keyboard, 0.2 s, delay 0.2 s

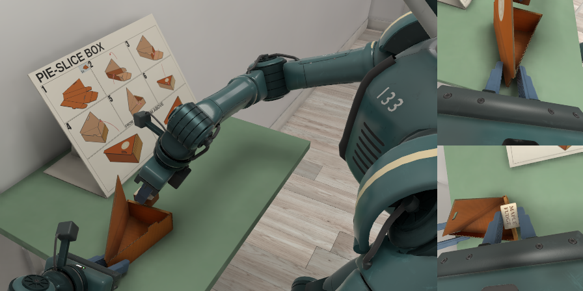R -133 554 615, -45 87 20, 42 0 91, 27. L -180 616 491, 32 55 77, 92 1 -40, 26. Base. Camera 635, 1 58 81, 100 -1 0

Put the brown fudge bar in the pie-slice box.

R> a1 f1 s6 e1 x10 L> x9
